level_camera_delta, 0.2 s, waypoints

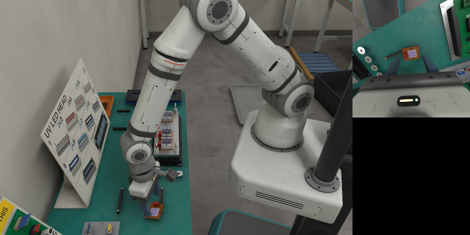R -76 745 560, 13 99 0, -31 4 -95, 63. Base. Camera 1600, 0 61 79, 100 1 0

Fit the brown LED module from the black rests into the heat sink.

R502534500500491487500 B501500500
